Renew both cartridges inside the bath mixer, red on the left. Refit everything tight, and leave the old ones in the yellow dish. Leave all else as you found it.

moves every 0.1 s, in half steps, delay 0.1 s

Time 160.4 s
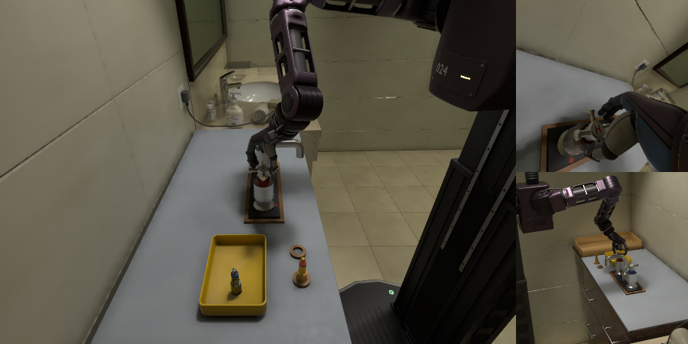C533 R500589393500600500431500572050t513508605i520570606m505570605r492534556l482533550e519494421

hold
hold
hold
Rt500505500i500495500m500495500
hold
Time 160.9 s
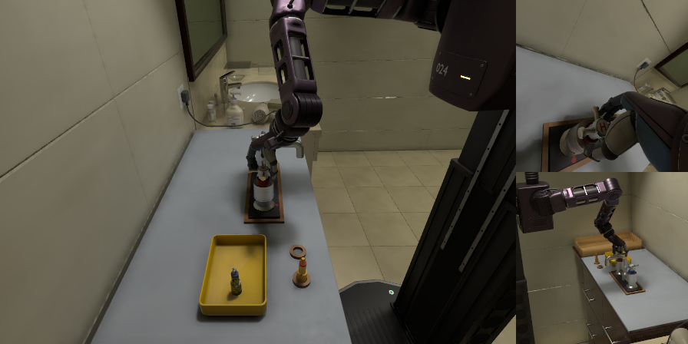C533 R500591393500600500430500572049t513508605i520570606m505570605r492534556l482533550e518497421

R503498498m500495500
Rt500504500i500495500m500495500
Rt500504500i500495500m500495500
Rt500504500i500495500m500495500
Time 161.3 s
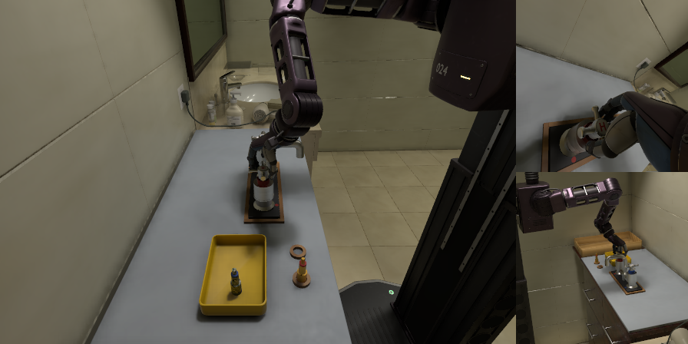C533 R500591393500600500430500572037t513514605i520564606m505563605r492534556l482533550e518497421

R501498497t500504500i500494500m500495500
Rt500505500i500494500m500495500
Rt500505500i500494500m500495500
Rt500505500i500499500m500494500
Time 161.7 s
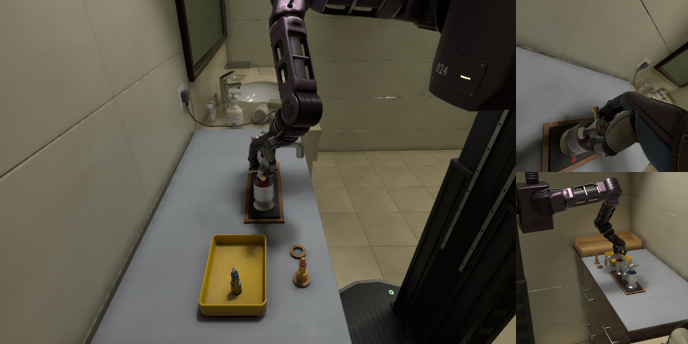C533 R500591393500600500430500572026t513519605i520558606m505557606r492534556l482533550e518497420

Rt500505500m500494500
Rt500505499i500495499m500498499
Rt501514496i499490498m500494497r500500498l501500498
Rt501519493i499487496m500492495
R502496496t501518494i499489497m500491496r500500497
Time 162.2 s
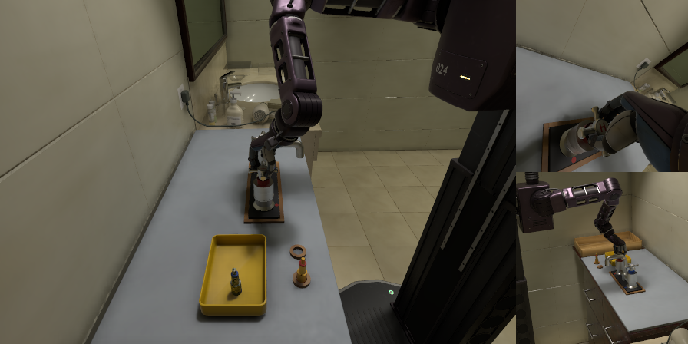C533 R500591393500600500430500572020t513522605i520556606m505555606r492534555l482533550e518497421

R503490493t501520494i499488497m499490496l501500498
R502488492t502522492i499488496m499489495r500500498
R501486490t502525491i498486496m499487495r500500498l500500498
R502488492t503525490i498487495r500500498l500500498
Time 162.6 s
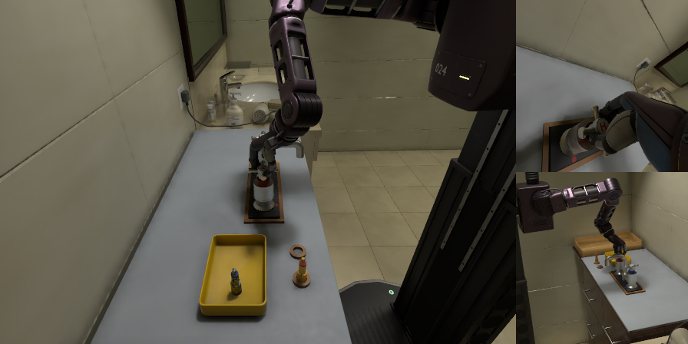C533 R500591393500600500431500572017t513524604i520554606m505554605r492534553l483533548e518497420

R501492494t503522492i498488496m500489496r500500498
R501492494t504524490i498486495m500487494r500500498l500500498
R501490494r500500498
R502490496r500501498l500501498
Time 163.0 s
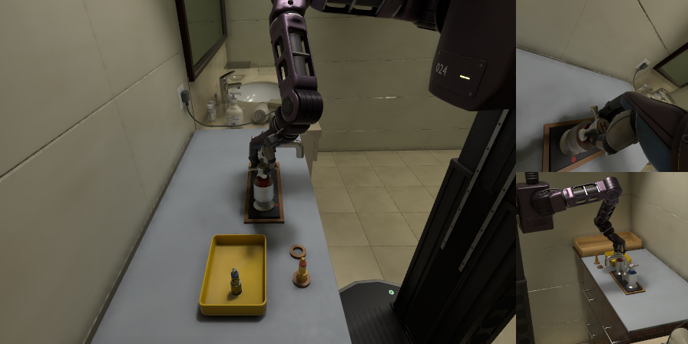C533 R500589393500600500431500572016t512525604i520553605m506554605r492533550l482533545e518496420

R503490501t503521492i498488496m499489495
Rt502517495i499491497m499491497
Rr500501499l500501499
hold
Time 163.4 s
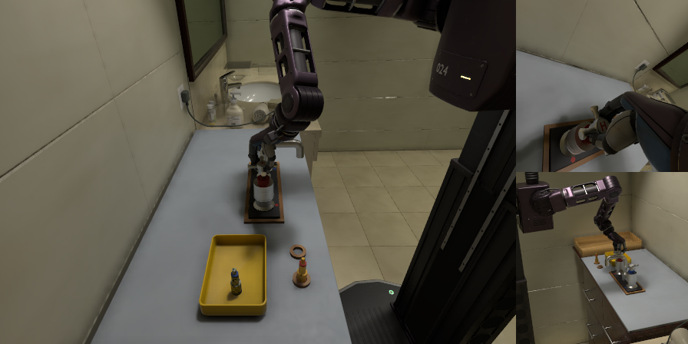C533 R500587392500600500430500572016t513524604i520553605m506553605r492534548l482534543e519495421

Rt502518494m499491496
hold
R500496500t502517495r499501499
R489482509t502515496i498493498m499493498
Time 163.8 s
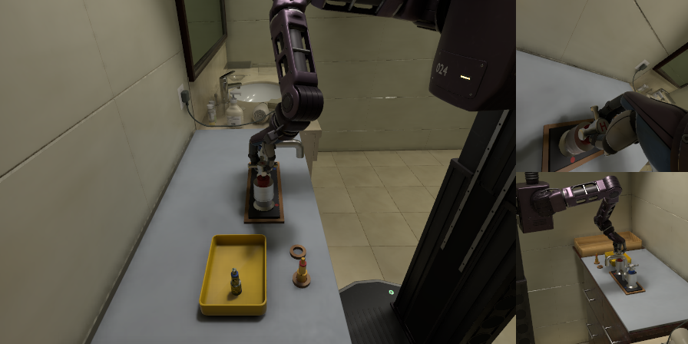C533 R500587392500600500430500572017t513524604i520553605m506553605r492535547l482535543e519495421

R472472522t502513496m499494498
R450484541i499494498r500501500
R435510554499500498500t502514496i499493498
R432536557t502515496i499492498
